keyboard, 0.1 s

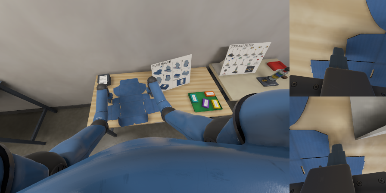R 70 834 498, 5 100 1, 95 -5 32, 0. L -339 834 424, -5 100 -1, 100 5 4, 0. Base. Head -10 60. Camera 861, 0 87 50, 100 0 0

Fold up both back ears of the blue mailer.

R> a2 f4 s1 L> d3 f4 w1
